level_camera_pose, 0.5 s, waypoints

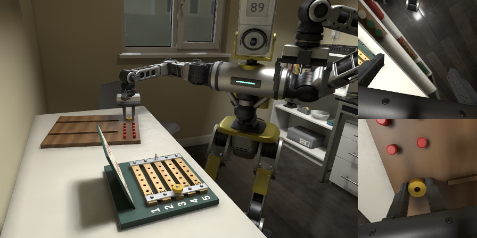R -230 453 1200, 0 100 0, -98 0 -20, 29. L 347 165 720, 0 100 0, 90 0 -45, 110. Base. Camera 486, 1 35 94, 100 -4 0
R442613550500600500402500480029 L587541430500600500590500455110 B500500500

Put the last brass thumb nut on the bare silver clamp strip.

R446598540500600500405500469000
